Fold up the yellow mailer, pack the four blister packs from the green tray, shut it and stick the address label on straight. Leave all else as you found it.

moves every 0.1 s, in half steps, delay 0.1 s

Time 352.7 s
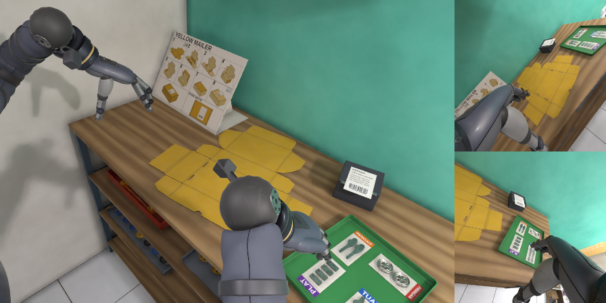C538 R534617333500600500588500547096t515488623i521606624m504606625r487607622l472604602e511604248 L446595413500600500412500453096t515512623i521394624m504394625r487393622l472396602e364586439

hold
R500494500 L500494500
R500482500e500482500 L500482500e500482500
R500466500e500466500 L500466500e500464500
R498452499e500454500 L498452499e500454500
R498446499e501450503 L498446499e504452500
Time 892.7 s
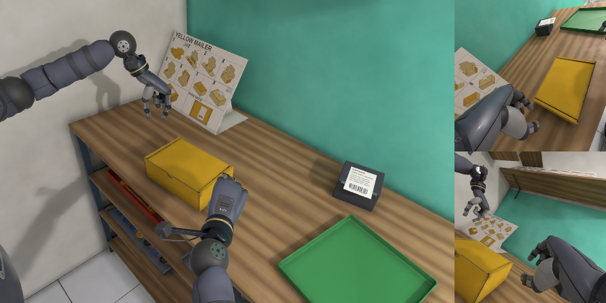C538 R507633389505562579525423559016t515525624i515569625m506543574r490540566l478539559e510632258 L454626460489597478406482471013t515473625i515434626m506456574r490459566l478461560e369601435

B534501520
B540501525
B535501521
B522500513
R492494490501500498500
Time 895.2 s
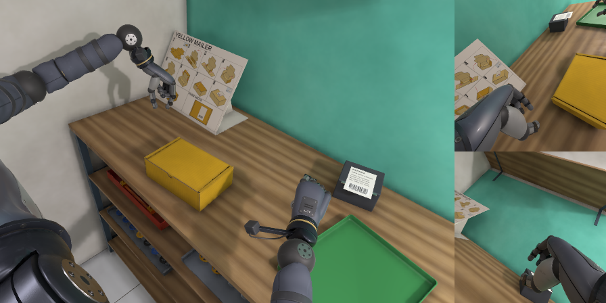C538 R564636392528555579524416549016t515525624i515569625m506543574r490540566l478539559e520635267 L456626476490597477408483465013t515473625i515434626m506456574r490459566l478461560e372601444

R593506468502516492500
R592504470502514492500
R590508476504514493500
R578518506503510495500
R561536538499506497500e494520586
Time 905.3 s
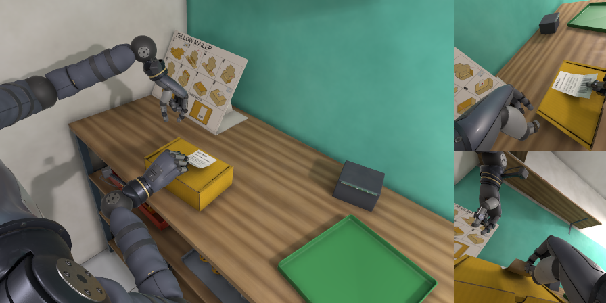C538 R480641423558543569543412520000t515545622i517552625m506545562r490543556l478542551e486652317 L468630460486596477408479468013t515473625i515434626m506456574r490459566l478461560e380604444

R498510496 L564520419497504505500
R498506496 L557530430498502503500
R499502497 L548538445499502502500
R498502499 L538542462
L527544475
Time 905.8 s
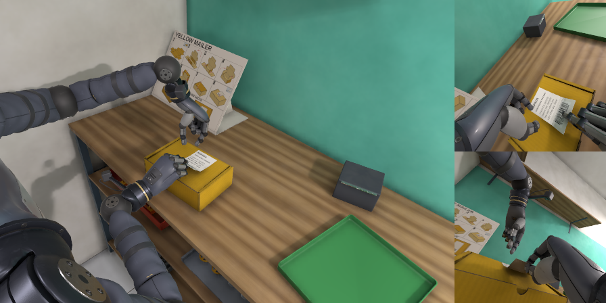C538 R479643422558543569543412520000t515545622i517552625m506545562r490543556l478542551e485653316 L484637440481595476408474471013t515473625i515434626m506456574r490459566l478461560e394609441

L513542487e506512494
L503534495500500500500
L500520500
L495512497i499497501
L487494487i499495501
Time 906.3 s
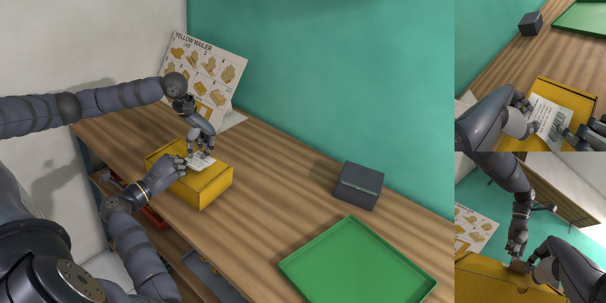C538 R479643422558543569542412519000t515545622i517552625m506545562r490543556l478542551e485653316 L488645437482595476408475471011t515473625i516437624m506456574r490459566l478461560e397612439

L479478477i499494501
Rt509531482 L476482474
L480500476i500499500
R499502497 L489522484i500501500
L496528495
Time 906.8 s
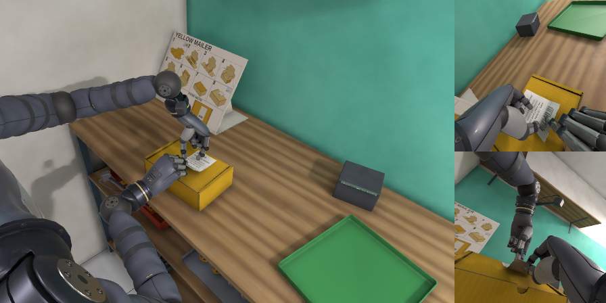C538 R479643422558543569543412520000t515545622i517552625m506545562r490543556l478542551e485653316 L484643432481595476408474471014t515474625i515431626m506456574r490459566l478461560e393612440

L498520499
hold
R500498500
L494514499i499496501
Rt507524487i508466479 Li499495501
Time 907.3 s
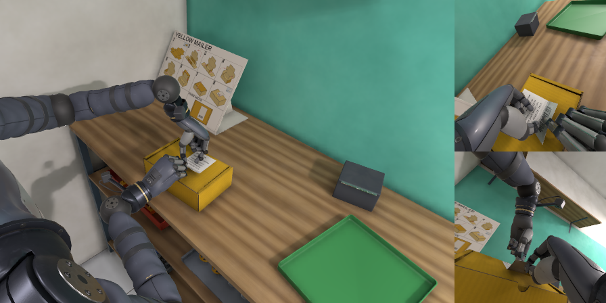C538 R479644422558543569543412520000t515544623i517552625m506545562r490543556l478542551e485653316 L484645431482595476407475471012t515474625i516436625m506456574r490459566l478461560e392614439

R500496500t502509497i502487495
R500494500t500499500i500501500 Li499494502
Rt500499500i500503500
R500496500t501498500i500504500 Li499493502
R500496500t500498499i499505500
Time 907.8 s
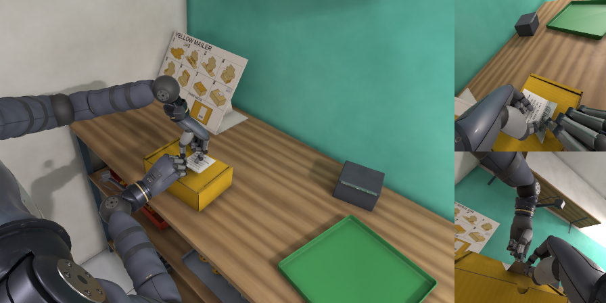C538 R479643422558543569543412520000t515540624i517553625m506545562r490543556l478542551e485653316 L484645431482595476407475471012t515473625i515436625m506456574r490459566l478461560e392614439

Rt500488500i498512500m500499505r500498503l501498503 Li498492501
R499496502t501486500i499511500m500499504r501497504l501497505
Rt501486500m500499507r500498507l501498506 Li498491501
R499498502t502490500
Rt503493500r500499503l500500504
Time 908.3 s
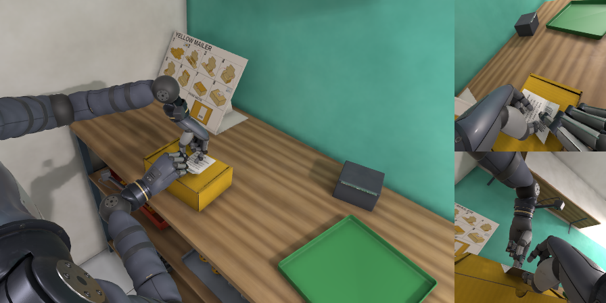C538 R479642421558543569542412519013t513526623i516565625m506543567r490540560l479539555e485653316 L484645431482595476407475471013t515473625i515435625m506456574r490459566l478461560e392614439

R497500501t504497501m500500502r500500502l500500502 Li499491502
R495500497m500500502r500500502l500500502
R493500496t505501501m500500502r500500502 Li499490502
R493500496t505503500m500500502
R491500495t504504500m500500502r500500501 Li498489502
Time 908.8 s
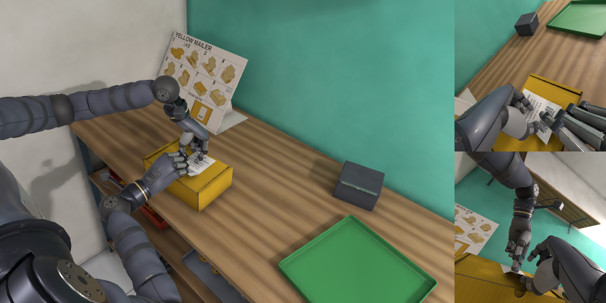C538 R479642421558543569542412519020t514520625i516567625m506543572r490540565l478539559e485653316 L484645431482595476407475471012t515474625i515435625m506456574r490459566l478461560e392614439

R491500495t504505500
R491500495t503505500m500501502 Li498488502
R490500494t502505500
R491500492t501505499
R491500492t501505499 Li498488501
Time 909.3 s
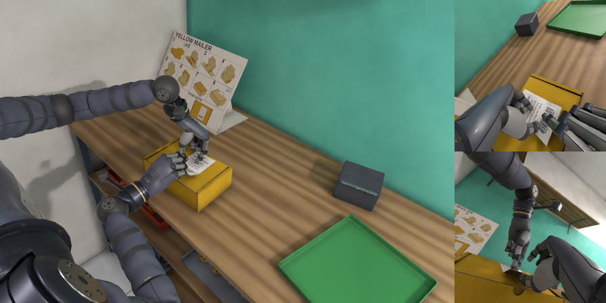C538 R478642420558543569542411519016t517524625i516567625m507544574r490540566l478539559e485653315 L484645431482595476407475471013t515474625i515434626m506456574r490459566l478461560e392614439

R493500493
R491498492t499504499 Li498488501
R488498488t499504499e500502496
R485498482t498504499e499502494
R484498481e496504491
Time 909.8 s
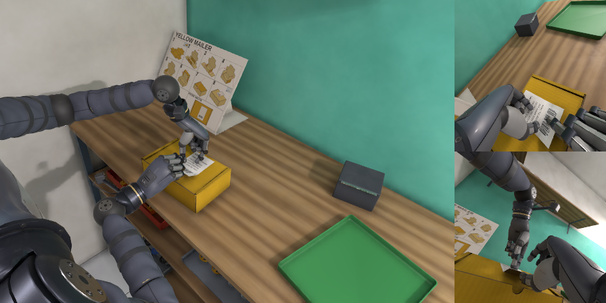C538 R476642418558543569542412519015t517525625i516567625m507544575r490540566l478539559e485654314 L484645431482595476407475471013t515474625i515434625m506456574r490459566l478461560e392614439

R487502483t499500500e495504490 Li498488502
R488502485t499498500e495504492
R490502486
R494502491
Li498487501
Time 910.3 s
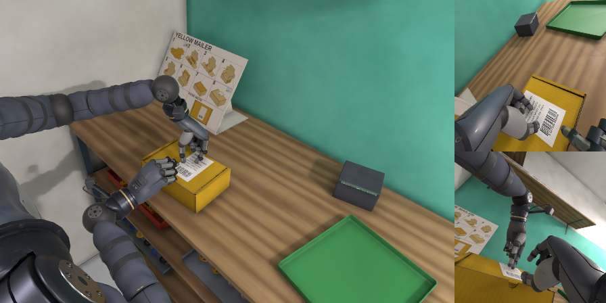C538 R472641412558543570543412519013t515527624i516567625m507544575r490540566l478539559e484655311 L483645431482595476407476471013t515474625i515433626m506456574r490459566l478461560e392614439

hold
hold
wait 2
R504502505
Li499487502
hold
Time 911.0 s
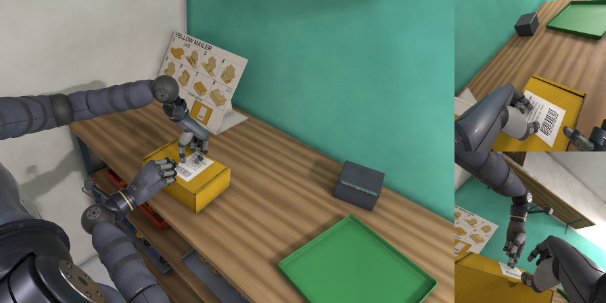C538 R472641412558543569542412519013t515527624i516567625m507544575r490540566l478539559e484655311 L483645431482595476407475471013t515474625i515433625m506456574r490459566l478461560e392614439

hold
R507486481 L494500499
R519472458498502499500 L489484495
R549472448 L489480491502498497500
R576476448e564490446 L491482485505496489500i500503499
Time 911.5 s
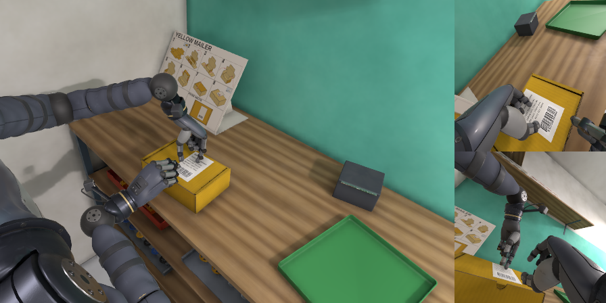C538 R475638407558543569542412520013t515527624i516567625m507544575r490540566l478539559e486655308 L482643430481595476408475471019t515474625i514422627m506456574r490459566l478461560e391613440

R590480450e576480441 L491488480506494483500i500510499
R593478452e574474437 L491494480506494478500i501511499
R590480452e567470433 L491498480506494478500
R585480454e562468435 L491502480507492481500
R564486464e545474450 L495510485505494484500
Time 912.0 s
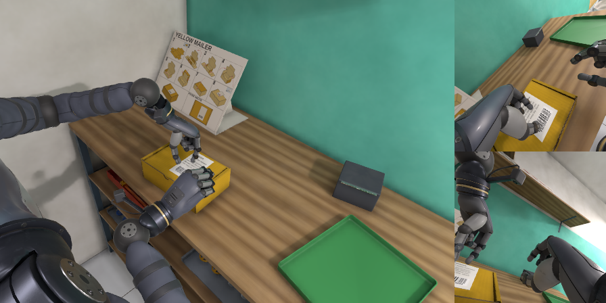C538 R499632393558543569542412520013t515527624i516567625m507544575r490540566l478539559e504650291 L480641426500598482407493465014t515474625i515432626m506456574r490459566l478461560e382615439

R539492479e525482471 L496522491504498490500
R516496493 L497532498500498496500
L498536499
R500502500 L500526500500500500500
hold
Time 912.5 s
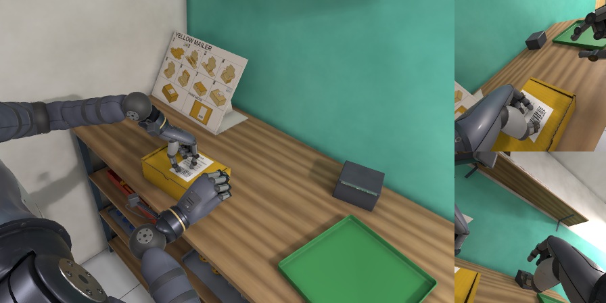C538 R506630390558543569542412520013t515527624i516567625m507544575r490540566l478539559e511646284 L480646424508598484407501462013t515474625i515434626m506456574r490459566l478461560e377619437

Li499499500
hold
R501500503
hold
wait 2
Rt500491500i499509500 L494474501t501508500i499490500
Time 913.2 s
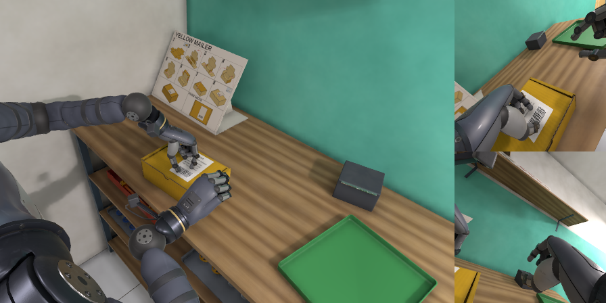C538 R506630389559543569542411520013t515527624i516567625m507544575r490540566l478539559e511646284 L480646424508598484407501463013t514474625i515434625m506456574r490459566l478461560e377620437

Rt500483500i499517500 L487438506499500502500t502519499i500479499
L461432525501500498500t500517499i500482499
Ri500509500 L431452540502500497500t500510500i501491500
R498500499 L417462547502500492500t499502500i500500501
L415466551502500492500
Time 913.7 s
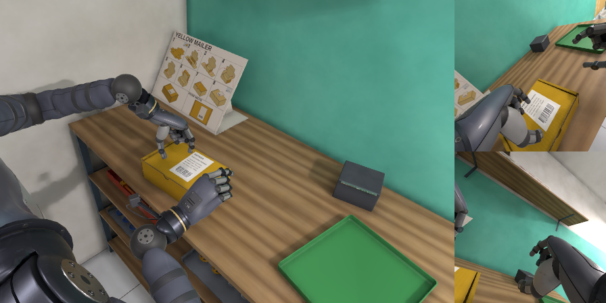C538 R506630390558543569542412520038t515510624i515583625m506544575r490540566l478539559e511646284 L469634430509598485407503462040t515491624i515414625m506456574r490459566l479461560e363611439

L417468550501500494500e395440487
L418468548501500494500
L417466547501502494500
L416466549501502494500
L417468550501500494500
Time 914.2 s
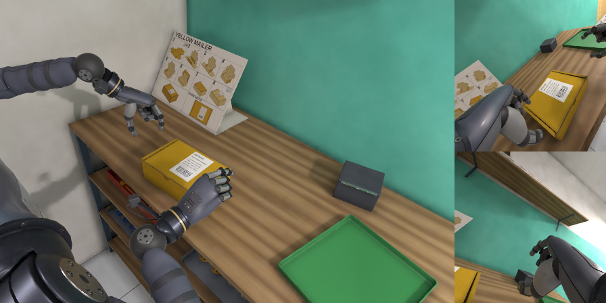C538 R506630390558543569542412520039t515510624i515584625m506544575r490540566l478539559e511645284 L449626442515598487408509463039t515490624i515416626m506456574r490459566l479461560e341597435

L422470546503500495500
L452480529502500497500
hold
hold
hold
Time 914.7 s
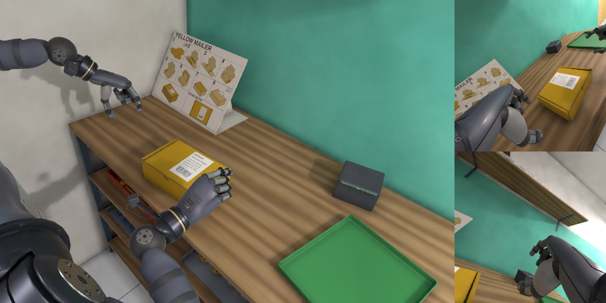C538 R506630389559543569542411520039t515510624i515584625m506544575r490540566l478539559e511645284 L434619451519598489408514463039t515490624i515416626m506456574r490459566l479461560e326579426

hold
hold
R498500499
R497500498
L500500500
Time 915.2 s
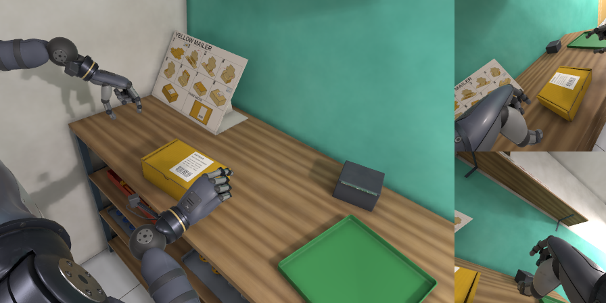C538 R506630389558543569542412520039t515510624i515584625m506544575r490540566l478539559e511646284 L434619451519598489408514463039t515490624i515416626m506456574r490459566l479461560e326579426

R499498497
hold
hold
hold
hold
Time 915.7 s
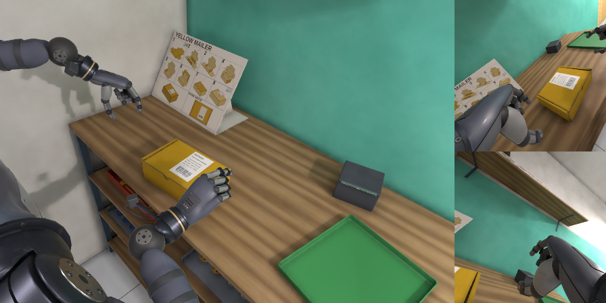C538 R506630389558543569542412520039t515510624i515584625m506544575r490540566l478539559e511646284 L434619451519598489408514463039t515490624i515416626m506456574r490459566l479461560e326579426

hold
R500500500
hold
hold
hold
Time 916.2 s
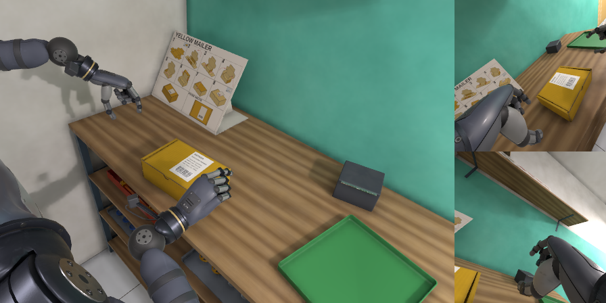C538 R506630389558543569542412520039t515510624i515584625m506544575r490540566l478539559e511646284 L434620451519598489408514463039t515490624i515416626m506456574r490459566l479461560e326579426

done
